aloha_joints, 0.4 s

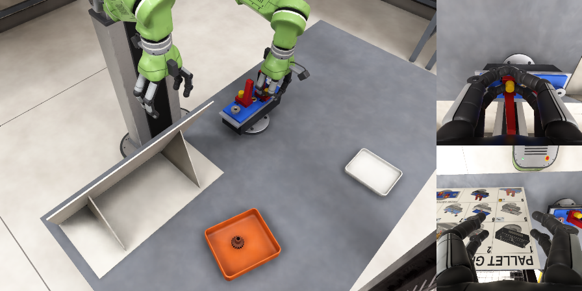R joints 12 -28 93 53 109 161 6, 451 -274 250, 0 0 -100, -2 100 0, 79, tips 19 -48 146, 18 47 146, -18 48 147, -18 -48 147. L joints -19 12 50 38 135 128 -116, 547 29 132, -5 0 -100, 1 -100 0, 0, tips 18 4 145, 18 -6 146, -18 -12 146, -18 15 146. Torso joints 846. Base. Camera 949 -594 828, -43 43 -80, 70 71 1
[-0.339, 0.210, 0.866, 0.660, 2.358, 2.237, -2.020, 0.00, 0.018, 0.004, 0.145, 0.018, -0.006, 0.146, -0.018, -0.012, 0.146, -0.018, 0.015, 0.146, 0.203, -0.489, 1.616, 0.922, 1.895, 2.809, 0.105, 0.62, 0.019, -0.048, 0.146, 0.018, 0.047, 0.146, -0.018, 0.048, 0.147, -0.018, -0.048, 0.147, 0.846, 0.000, 0.000, 0.000]

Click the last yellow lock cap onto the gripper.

[-0.339, 0.210, 0.862, 0.662, 2.361, 2.230, -2.016, 0.00, 0.018, -0.013, 0.136, 0.018, 0.020, 0.130, -0.018, 0.016, 0.131, -0.018, -0.013, 0.132, 0.203, -0.486, 1.621, 0.914, 1.893, 2.812, 0.102, 0.62, 0.019, -0.048, 0.146, 0.018, 0.047, 0.146, -0.018, 0.048, 0.147, -0.018, -0.048, 0.147, 0.846, 0.000, 0.000, 0.000]
